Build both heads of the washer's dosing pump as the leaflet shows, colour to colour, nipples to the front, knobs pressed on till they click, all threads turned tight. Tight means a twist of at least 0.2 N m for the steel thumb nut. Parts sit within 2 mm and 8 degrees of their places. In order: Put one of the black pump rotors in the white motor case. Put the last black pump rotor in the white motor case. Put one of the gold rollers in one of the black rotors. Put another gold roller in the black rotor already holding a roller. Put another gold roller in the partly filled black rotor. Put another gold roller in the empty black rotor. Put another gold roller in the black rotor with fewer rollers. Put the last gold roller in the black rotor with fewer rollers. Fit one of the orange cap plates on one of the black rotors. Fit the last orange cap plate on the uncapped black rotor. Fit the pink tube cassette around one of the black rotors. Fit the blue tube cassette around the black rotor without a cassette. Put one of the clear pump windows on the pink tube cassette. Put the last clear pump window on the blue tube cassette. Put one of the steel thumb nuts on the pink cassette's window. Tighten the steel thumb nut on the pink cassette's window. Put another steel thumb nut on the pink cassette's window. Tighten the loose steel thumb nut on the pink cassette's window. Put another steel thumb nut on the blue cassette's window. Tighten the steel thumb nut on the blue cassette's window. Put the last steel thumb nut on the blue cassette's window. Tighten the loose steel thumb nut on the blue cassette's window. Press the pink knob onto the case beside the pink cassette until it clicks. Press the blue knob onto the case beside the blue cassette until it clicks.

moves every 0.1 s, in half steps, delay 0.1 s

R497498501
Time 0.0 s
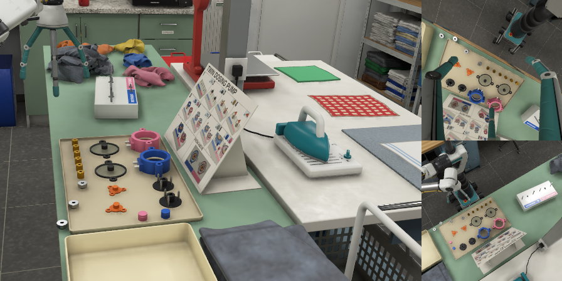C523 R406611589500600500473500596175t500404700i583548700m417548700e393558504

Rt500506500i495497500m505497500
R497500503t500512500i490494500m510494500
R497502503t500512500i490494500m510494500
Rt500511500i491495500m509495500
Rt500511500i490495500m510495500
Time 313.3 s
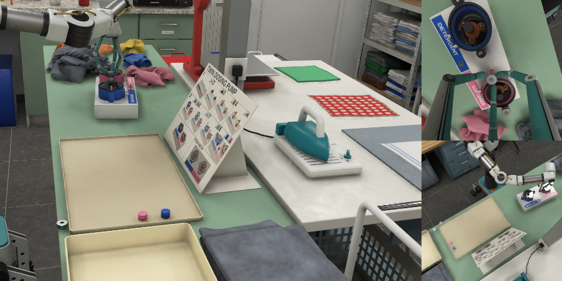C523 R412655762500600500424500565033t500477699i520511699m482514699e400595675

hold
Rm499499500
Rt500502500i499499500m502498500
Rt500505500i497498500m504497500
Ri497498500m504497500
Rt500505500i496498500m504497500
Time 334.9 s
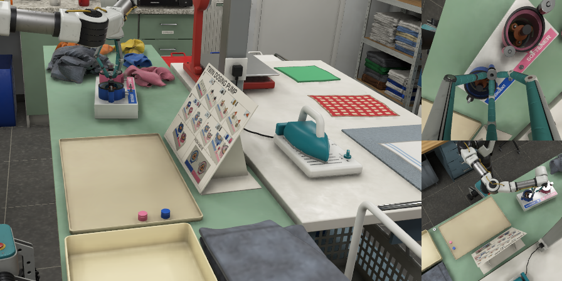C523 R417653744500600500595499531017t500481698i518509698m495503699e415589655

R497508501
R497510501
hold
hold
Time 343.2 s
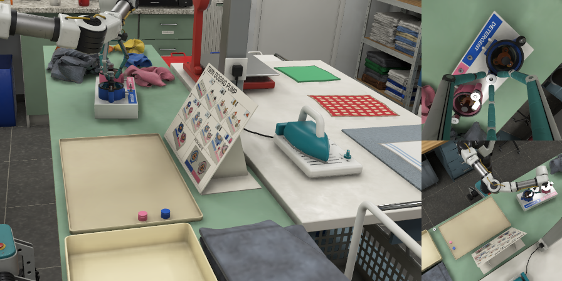C523 R415655746499600500414499449032t500478699i519511699m480511700e413593658

R497498501500364500500
R497498501500364500500
R497496501500364500500
R497496501502364501500
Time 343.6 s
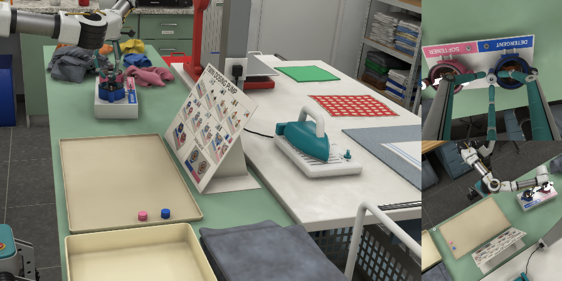C523 R415655746500600499476499403033t500478699i520512700m480511700e414591658

R497496501502364501500
R497498501500364500500
R497498501500364500500
R497498501500364500500
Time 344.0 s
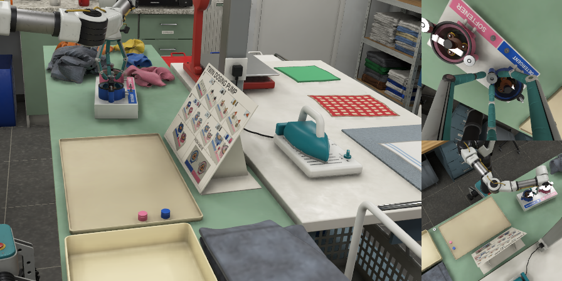C523 R415655746500600500553500415033t500478699i520512700m480511700e414588657

R497498501500364500500e501498498
R497498501500364500500
R497498501500364500500
R497498501500364500500
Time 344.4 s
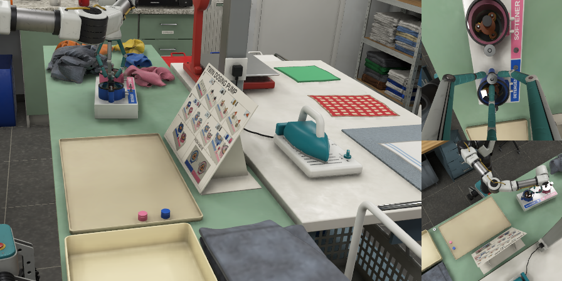C523 R415655746500600500598500478033t500478699i520512700m480511700e414587657

R497498501500364500500
R497498501500364500500
R497496501500364500500
R497496501500372500500
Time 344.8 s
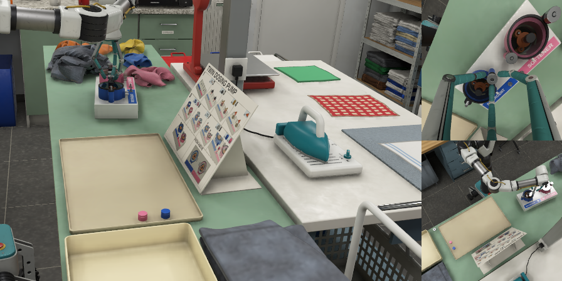C523 R415655746500600500584500555033t500478699i520512700m480511700e415585657

R497498501500408500500
R497498501500450500500
hold
R497498501
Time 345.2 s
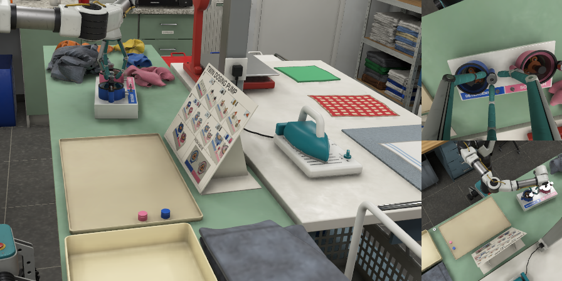C523 R415654746500600500547500588033t500478699i520512700m480511700e415585656

hold
hold
Rt500504501i495497500m505497500
hold
Rt500505500i495497500m505497500
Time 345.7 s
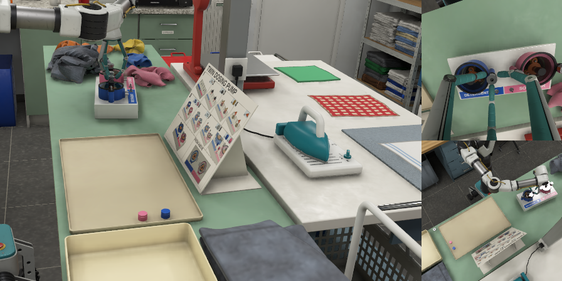C523 R415655746500600500546500589025t500481700i517509700m484510700e415585656

Rt500506500i495497500m501499500
Rt500502499i499499499
Rt500505498i494497497m507496497
Rt500508496i489494495m513493495
Rm512493496
R497496501500524500500t500508498i490495497
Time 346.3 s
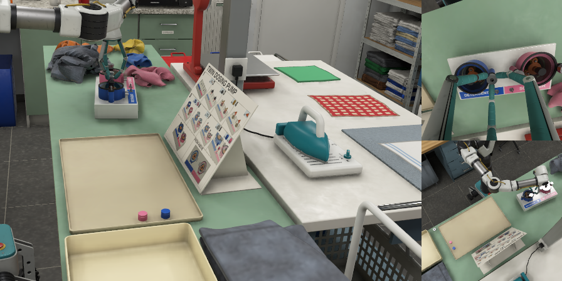C523 R415655746500600500546500589021t500484699i515508699m485509699e415585656

R497496501500568500500
R497496501500608500500
R497498501500630500500
R496498502500636500500t500507498i488496497e497514505
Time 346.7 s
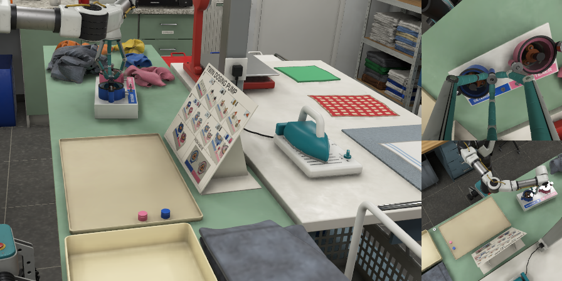C523 R415655746500600500583500555021t500484699i515508699m486510699e415585656

R497498501500636500500
R497498501500638500500
R497498501500638500500
R496498500498638499500i487497496m509492496
